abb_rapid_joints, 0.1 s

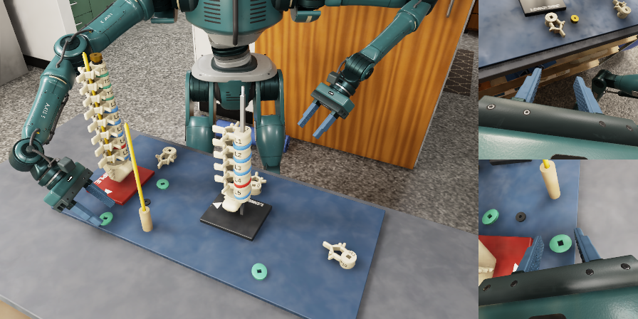R joints 68 41 -92 34 -35 70 -104, 584 -328 38, 17 70 -69, 97 -23 0, 52. L joints 92 83 -124 131 -98 21 -19, 357 199 113, 35 -62 -70, -87 -49 0, 55. Torso joints 381. Base. Camera 1246 -26 701, -79 3 -61, 3 100 0
T_ROB_R: MoveAbsJ [67.5,40.9,-92.4,33.8,-35.2,69.9,-104.1], vmax, fine, tool0;
T_ROB_R: g_MoveTo 52.3;
T_ROB_L: MoveAbsJ [92.0,82.9,-124.5,131.1,-97.5,21.0,-19.1], vmax, fine, tool0;
T_ROB_L: g_MoveTo 55.2;
Set_torso [381.1];
Set_base [0.0,0.0,0.0];

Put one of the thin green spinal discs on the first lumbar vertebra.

T_ROB_R: MoveAbsJ [66.2,38.9,-91.8,30.1,-34.9,70.6,-106.0], vmax, fine, tool0;
